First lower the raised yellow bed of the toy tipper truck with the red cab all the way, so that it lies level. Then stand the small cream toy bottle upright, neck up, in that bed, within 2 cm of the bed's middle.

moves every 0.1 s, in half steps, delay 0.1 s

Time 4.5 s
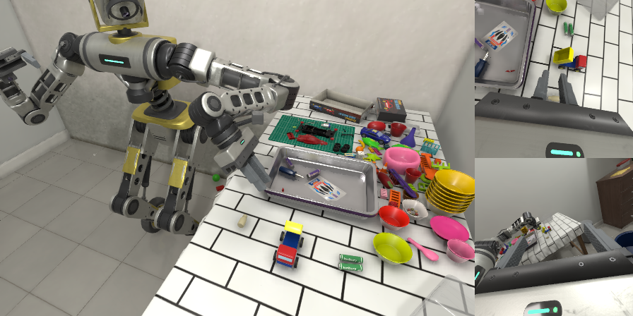C536 R362553412577507437437525426110e305610482 L514604370561575475463500407020e529574435

L502500501500498500500
hold
hold
L513504488
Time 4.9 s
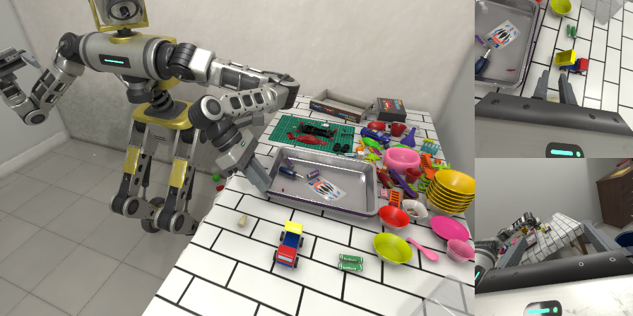C536 R362553412577507437437524426110e305610482 L515604370562575476464500407020e529574435

L535510468
L548520456500502500500
L551526455e501492498
L544526461500502500500
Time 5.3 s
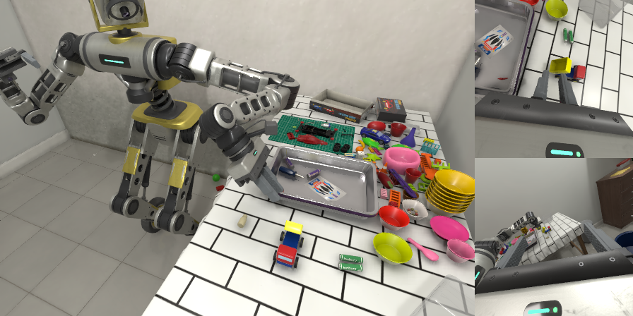C536 R362553412577507437437524426110e305610482 L524608362561575476463500407020e529573435

L532526469
L518524481500502500500
L505522491
L499518496
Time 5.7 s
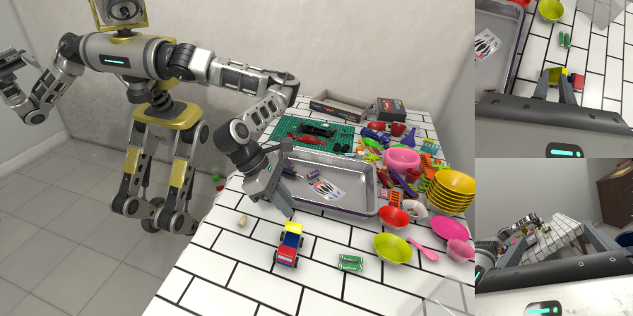C536 R362553412577507437437524426110e305610482 L528614357561575475462500407020e529572434

L498514495
L493512489
L490510481497500501500
L491514478487500506500
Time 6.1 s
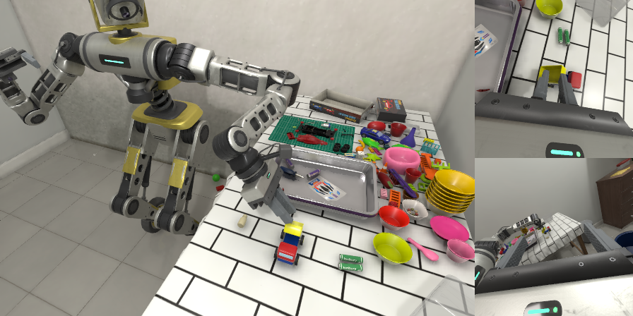C536 R362553412577507437437524426110e305610482 L527616355561575475462500407020e529569432

L492522480474500512500
L492524487467500514500
L493520489465500515500
L495518490474502512500
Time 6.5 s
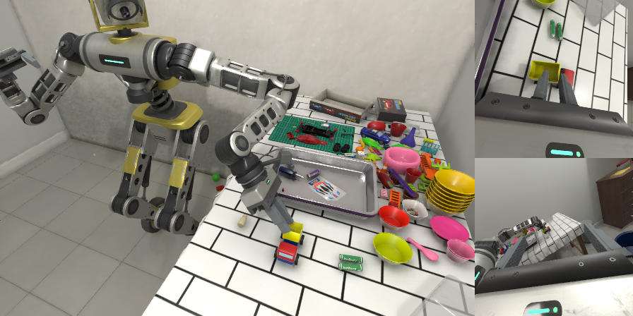C536 R362553412577507437437525426110e305610482 L526621351554573459463476410020e529577438

L498516493
L498512495497500501500
hold
hold
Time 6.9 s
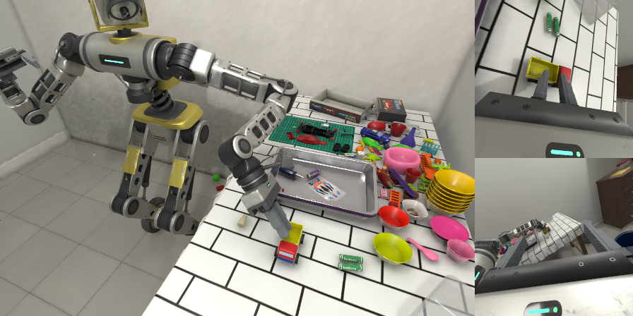C536 R362553412577507437437524426110e305610482 L525623350553572454464470412020e529579439

L501502503
L501490503
L499478502503502499500
L494470504501516496500e504504518
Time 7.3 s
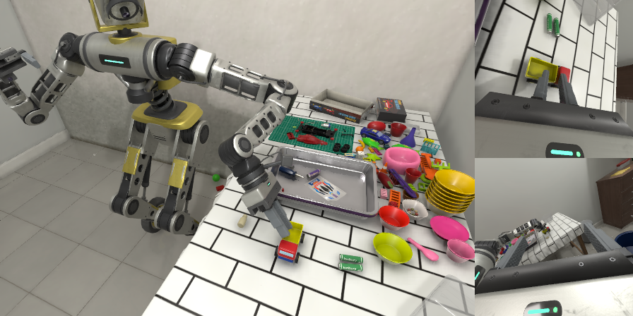C536 R362553412577507437437524426110e305610482 L525620350552572454463471412020e529579440

L488472510502530494500
L487480519503536492500
L484484522503538492500
L483488524503538492500
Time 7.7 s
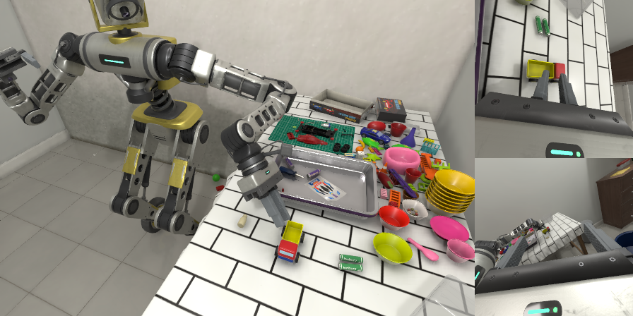C536 R362553412577507437437524426110e305610482 L522616354543571444441475423020e530584449

L480490525503538492503
L480494527501538492500
L482498527501538492505e489528553
L482500527503538492500e486532550
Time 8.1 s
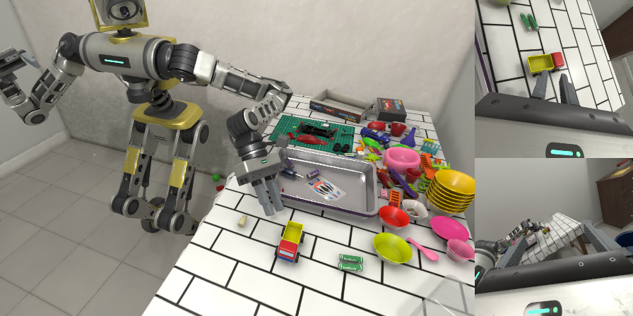C536 R362553412577507437437524426110e305610482 L517614360528569434418481445027e528589461

L480502527503538492504e483532547
L478504526503538492500e482528544
L478504526503538492505e479528541
L479506529503538492500e481522540
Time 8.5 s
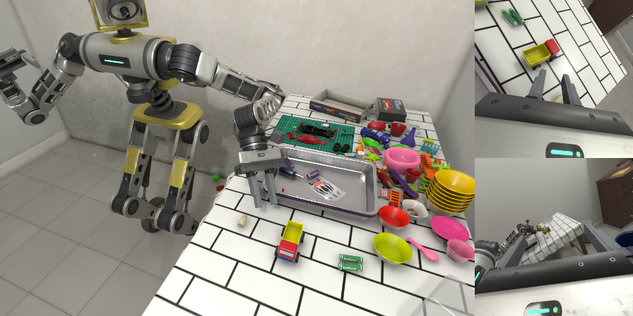C536 R362553412577507437437525426110e305610482 L513615365514570430407486467036e524595471

L479510529503538492500e480522537
L480512527503538492500e482518532
L478514526503538492500e480520527
L478518526503538492500e481518523
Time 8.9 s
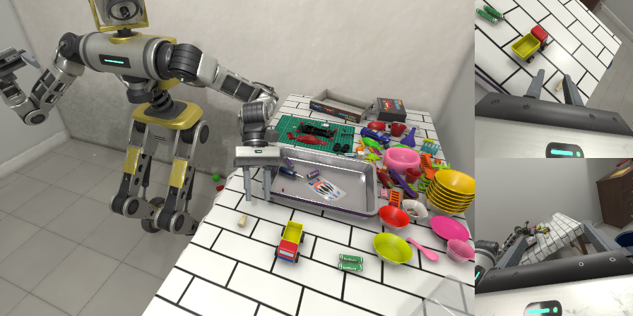C536 R362553412577507437437524426110e305610482 L508617371498571429401492494036e520599478

L479520522503538492503e481520517
L481524517503538492500e490510511
L483528513503538492500
L485528507503538491500
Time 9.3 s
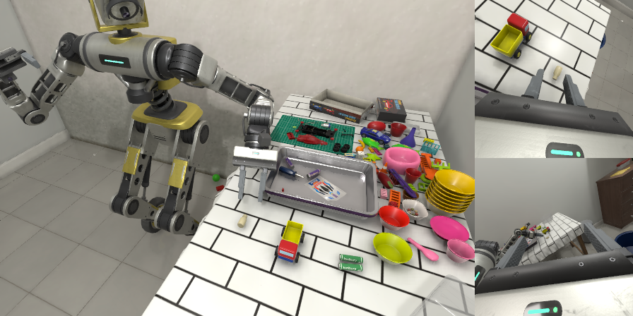C536 R362553412577507437437524426110e305610482 L504622375483573433402497522039e517601481

L489524502503536492500
L494514500501522496500
L500504500501508498500
hold
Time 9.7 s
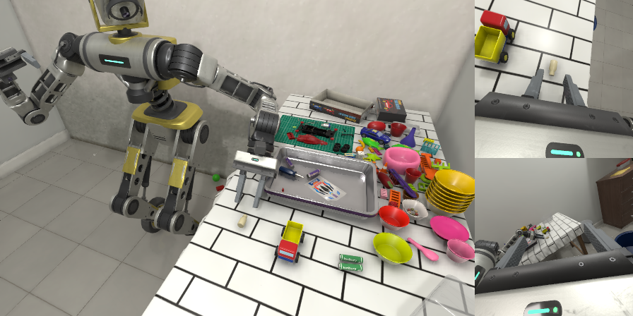C536 R362553412577507437437524426110e305610482 L502625375474574438408500539039e519599480

hold
L497518486
L491534473500500500493
L489536471
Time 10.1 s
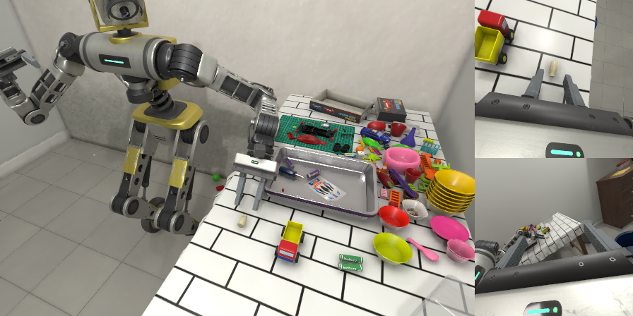C536 R362553412577507437437524426110e305610482 L502629372474574438408500539034e519600477

L491526478
L494516487
L496508492
L499504497
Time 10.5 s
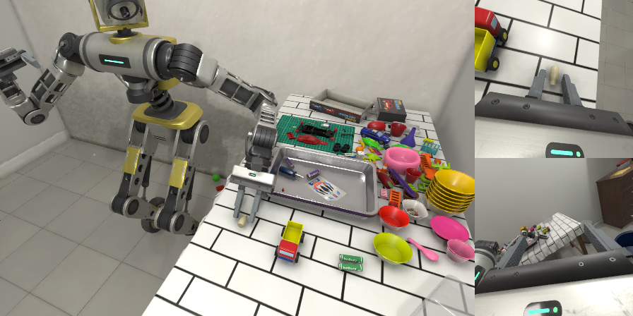C536 R362553412577507437437524426110e305610482 L500633369474574438408500539032e520601474

hold
L500500500
L500500500500498500482
hold
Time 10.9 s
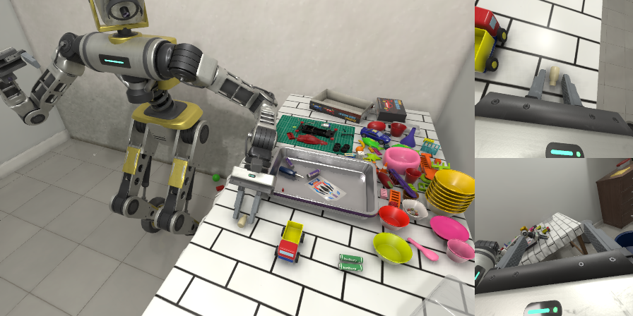C536 R362553412577507437437524426110e305610482 L501633369475574438408500538027e519601474

L500500500500500500500
hold
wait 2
L500486500
L500472500501502498500
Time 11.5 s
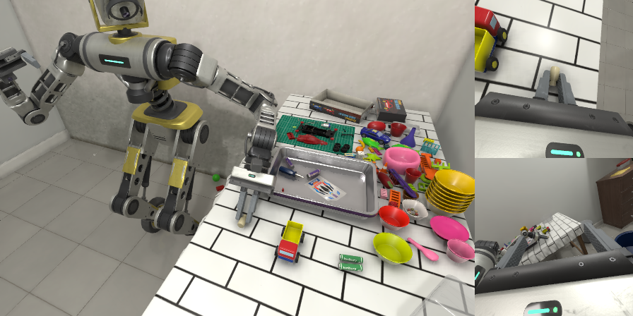C536 R362553412577507437437524426110e305610482 L501633369475574438407500538017e520601474

L500470500504510489500
L504476501508516477500
L506480502510520472500
L506480500510522472500
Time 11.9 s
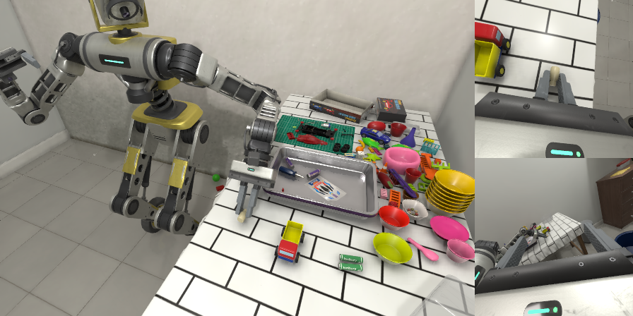C536 R362553412577507437437524426110e305610482 L501627369478580443411508546017e524595469

L505480498512522472500e519472460
L506484500513522471500e511484459
L507486498511522470500e509482463
L507488498510522472500e513470464
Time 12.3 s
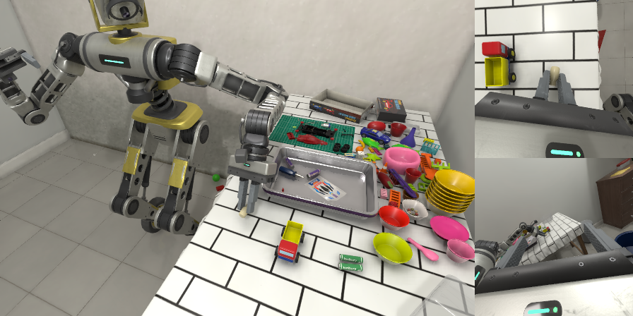C536 R362553412577507437437525426110e305610482 L502623369488588454424521561017e528590461

L507488498510520472500e514466467
L509488499510520472500e507478464
L510488497510522472500e502486465
L510490495512522472500e503480463
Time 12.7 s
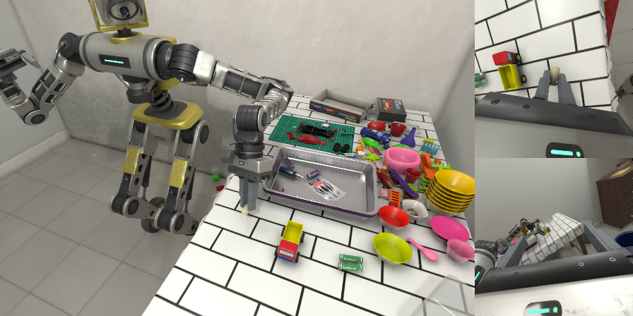C536 R362553412577507437437524426110e305610482 L504621368500593463440530574017e530585454

L513490494512520472500
L513490494510520472500
L513492494510522472500
L513494492510522472500
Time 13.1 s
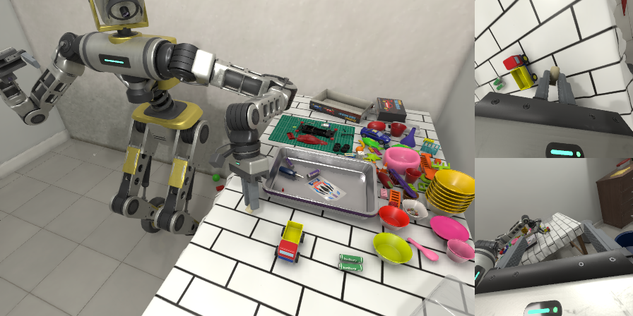C536 R362553412577507437437524426110e305610482 L507618367516594470462534586017e531579447

L514496490510522472500
L514496490510522472500e496480469
L514496490510520472500e496482471
L515496488510520472500e496478471
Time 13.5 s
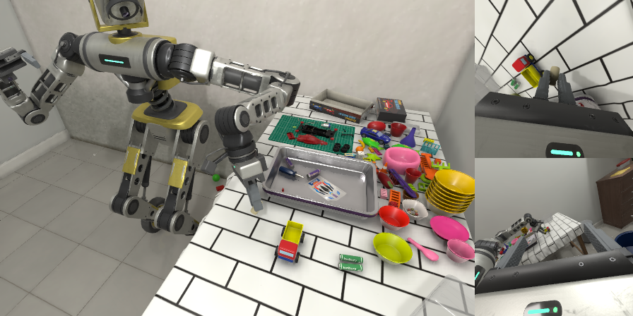C536 R362553412577507437437524426110e305610482 L510618365529592474481532593017e531574440

L515498488511522470500
L512500490510522472500
L512502490510520472500
L515502488510520472500
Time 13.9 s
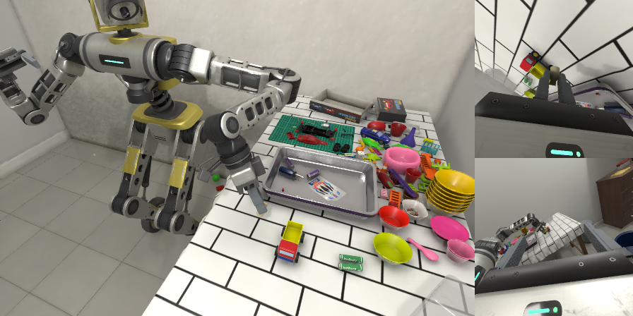C536 R362553412577507437437524426110e305610482 L513617363544586476502526597017e530568435

L515502488512522472500
L512500490512522472500
L512502490510522472500
L511502487510522472500
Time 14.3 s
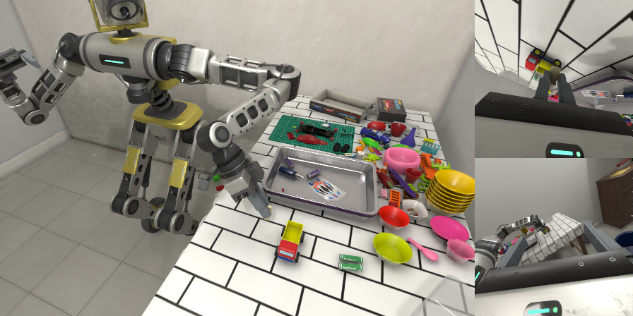C536 R362553412577507437437524426110e305610482 L516618361558578475522514596017e528564430

L510502489510522472500
L510500491510520474500
L506500496506512483500
hold
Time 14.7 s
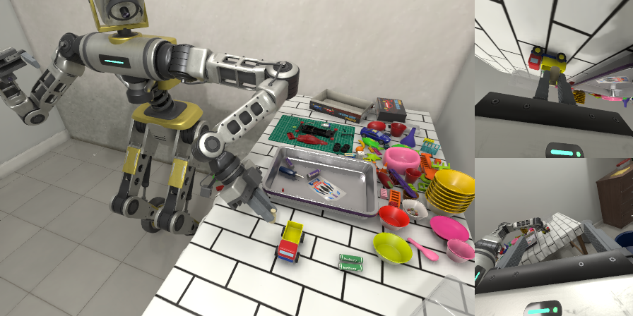C536 R362553412577507437437524426110e305610482 L518618359568567471538501592017e527562426

hold
L526500488
L549502477499500497500
L553508477
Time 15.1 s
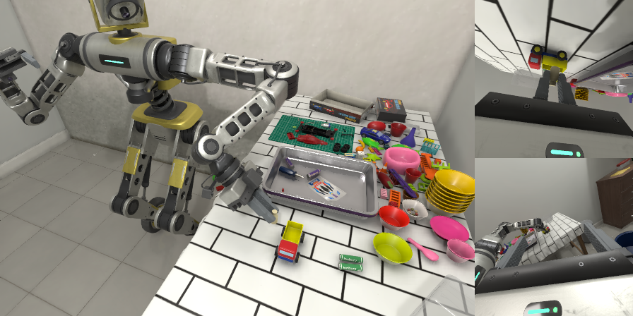C536 R362553412577507437437524426110e305610482 L523618356569566471539500592017e527563428

L545516480499500497500
L530524488
L515526493
L503522497
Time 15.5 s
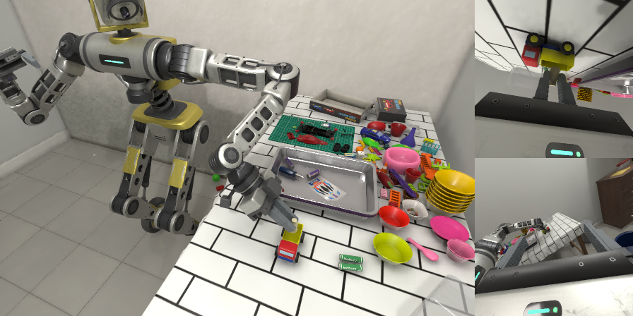C536 R362553412577507437437524426110e305610482 L530622354570565471539500592017e527563428

L500518500
L500514500
L500510500
L500504500
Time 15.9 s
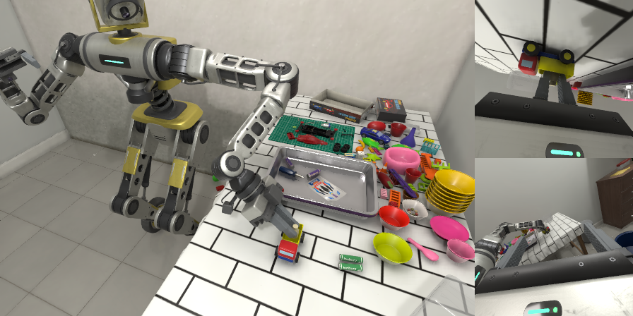C536 R362553412577507437437524426110e305610482 L531625353570565471539500592017e527562426

hold
hold
hold
L500502500500500500510
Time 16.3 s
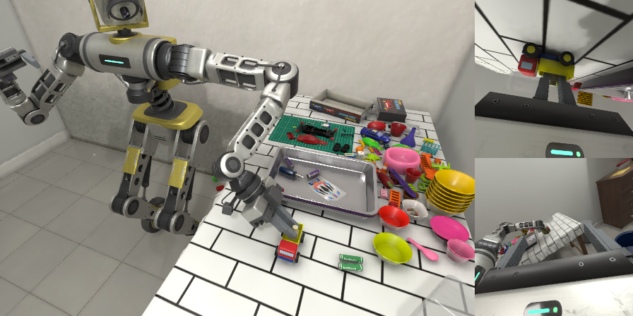C536 R362553412577507437437524426110e305610482 L530626353570565471539500592017e527562426

L500502500500500500508
L500500500
hold
hold
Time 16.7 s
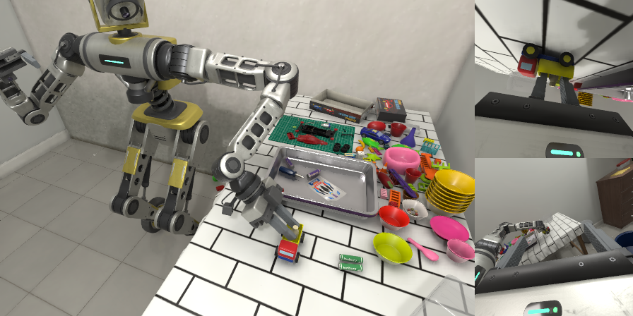C536 R362553412577507437437525426110e305610482 L530626353570565471539500592025e527562426

L497494501
L492484504
L482474508
L472466513500500500535
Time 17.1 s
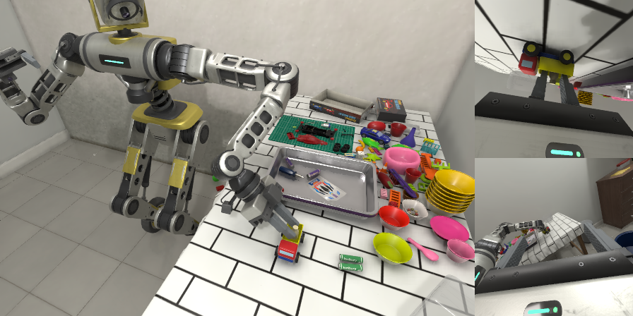C536 R362553412577507437437524426110e305610482 L529623354570565471539500592025e527563427

L457454518
L444444524500500500540
L442440526500500500540
L446444525501500498534
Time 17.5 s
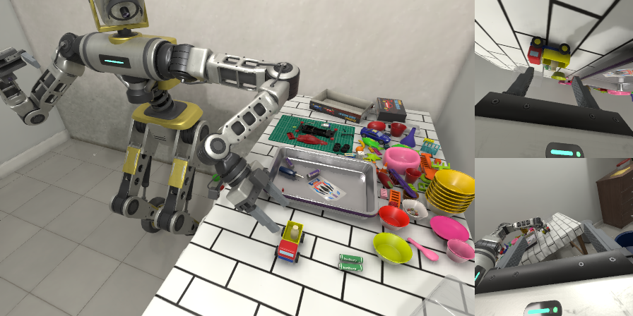C536 R362553412577507437437524426110e305610482 L519613358570565470539500592090e527563427

L467466516
hold
hold
hold
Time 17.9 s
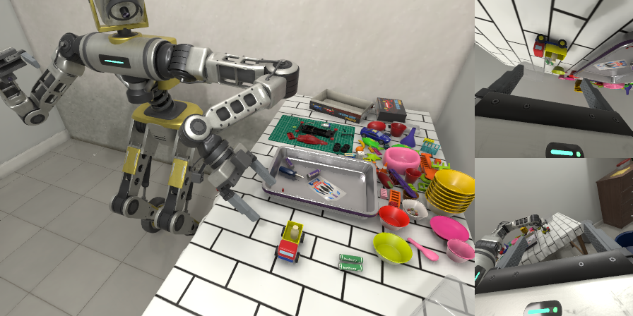C536 R362553412577507437437524426110e305610482 L513607361570565470539500592110e527561426

hold
hold
L500500500
hold
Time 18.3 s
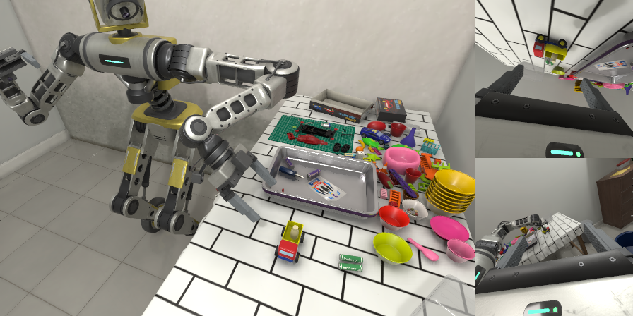C536 R362553412577507437437524426110e305610482 L513607361570565471539500592110e527561426

hold
hold
hold
hold
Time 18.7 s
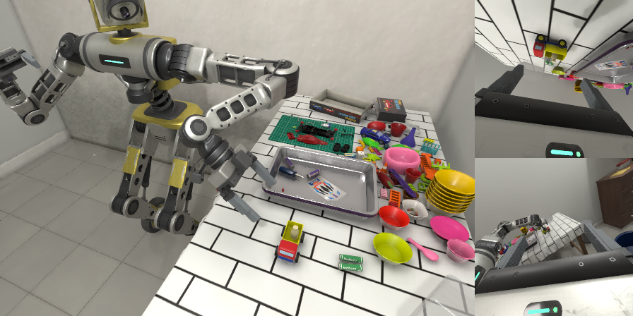C536 R362553412577507437437524426110e305610482 L513607361570565471539500592110e527561426

done
